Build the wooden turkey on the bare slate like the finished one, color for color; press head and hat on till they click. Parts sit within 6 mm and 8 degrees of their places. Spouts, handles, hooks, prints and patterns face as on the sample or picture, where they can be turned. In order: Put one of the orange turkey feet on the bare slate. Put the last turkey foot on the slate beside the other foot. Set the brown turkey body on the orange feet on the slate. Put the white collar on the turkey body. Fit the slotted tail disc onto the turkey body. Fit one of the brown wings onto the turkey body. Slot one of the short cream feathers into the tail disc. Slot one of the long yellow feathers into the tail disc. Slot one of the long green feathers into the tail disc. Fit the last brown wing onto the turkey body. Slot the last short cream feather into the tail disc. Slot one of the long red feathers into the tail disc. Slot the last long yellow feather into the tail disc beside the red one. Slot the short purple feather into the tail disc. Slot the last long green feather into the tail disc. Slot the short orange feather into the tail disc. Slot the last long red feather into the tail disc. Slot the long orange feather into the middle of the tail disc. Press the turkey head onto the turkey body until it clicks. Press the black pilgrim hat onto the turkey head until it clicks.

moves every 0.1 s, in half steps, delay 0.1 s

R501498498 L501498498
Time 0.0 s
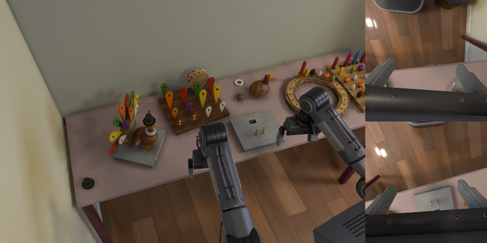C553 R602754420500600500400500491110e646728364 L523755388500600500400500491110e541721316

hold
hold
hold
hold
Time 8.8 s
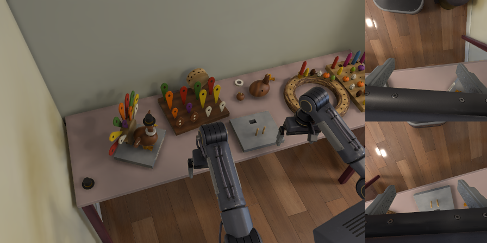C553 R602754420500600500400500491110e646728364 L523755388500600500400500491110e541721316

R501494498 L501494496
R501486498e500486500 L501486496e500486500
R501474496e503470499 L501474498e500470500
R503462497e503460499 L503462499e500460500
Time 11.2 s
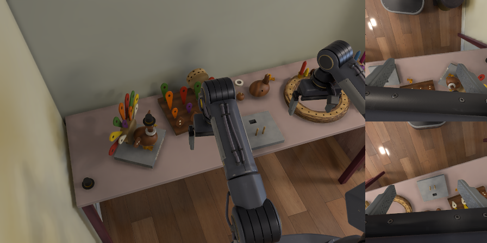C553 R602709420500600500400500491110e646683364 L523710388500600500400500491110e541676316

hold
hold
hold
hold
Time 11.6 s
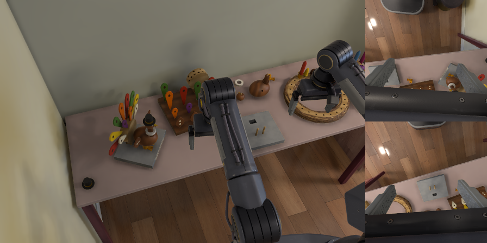C553 R602709420500600500400500491110e646684364 L523710388500600500400500491110e541676316

B505500503
B514499508
B525499513
B535499517
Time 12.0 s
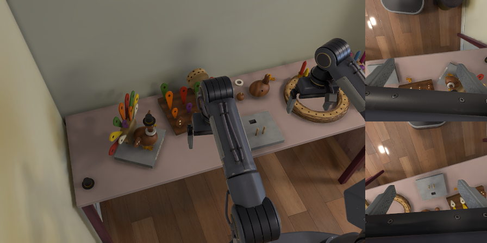C553 R600709425500600500401500489110e645684371 L521710391500600500401500489110e540676320

B543499522
B550499526
B556499529
B561500532
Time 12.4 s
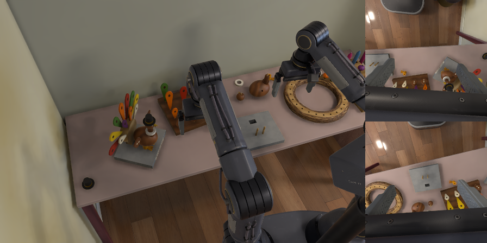C553 R589709446500600500402500481110e638684395 L513710407500600500402500481110e538676337

B564500534
B566499535
B567499535
L503498499 B565499534
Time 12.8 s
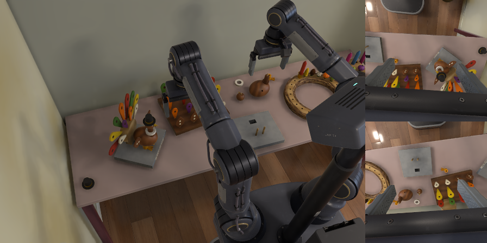C553 R571709473500600500404500471110e626684427 L500710426500600500404500471110e532676359

B563499533
B558499530
B551499526
B543499523
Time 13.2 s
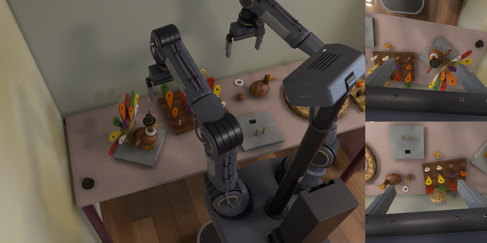C553 R553709496500600500407500462110e612683455 L487710442500600500407500462110e525676378

B534500519
B526500514
B517499508
hold
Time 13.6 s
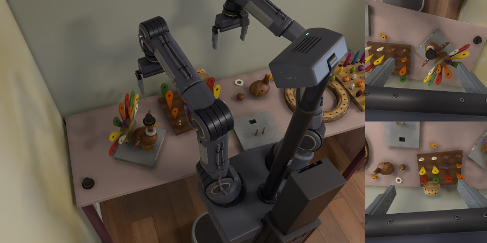C553 R544709505500600500409500458110e605683467 L480710449500600500409500458110e522676386

hold
hold
hold
hold
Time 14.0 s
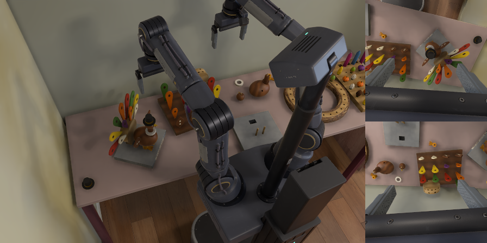C553 R545709505500600500409500458110e605683467 L481710448500600500409500458110e522676387

hold
hold
hold
hold
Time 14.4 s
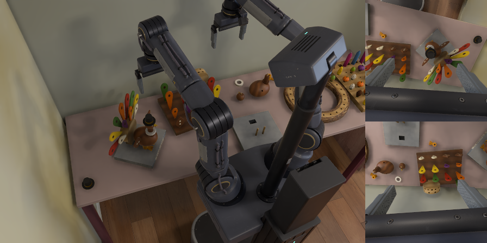C553 R544709505500600500409500458110e605684468 L481710449500600500409500458110e521676387

hold
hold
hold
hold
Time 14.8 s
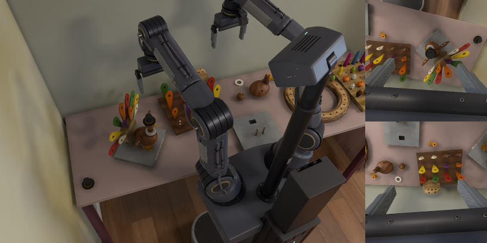C553 R544709505500600500409500458110e605684468 L480710449500600500409500458110e521676387

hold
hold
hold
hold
